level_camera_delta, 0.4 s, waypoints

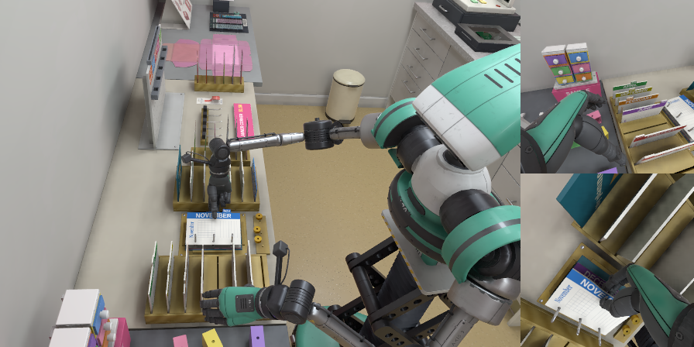R -64 982 914, 8 63 -77, -5 77 63, 1, tips 14 38 125, 24 54 125, 6 54 126, -10 43 56, -22 42 51. L 6 830 526, -10 83 55, 99 1 16, 96, tips 15 12 123, 21 -106 124, 4 -106 125, -13 -107 122, -28 -104 102. Base. Camera 1001, 6 65 75, 100 -9 0

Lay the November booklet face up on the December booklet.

R499502509517499502512t500494500i500507500m500508500r500500502l500499503 L500500500 B500500500
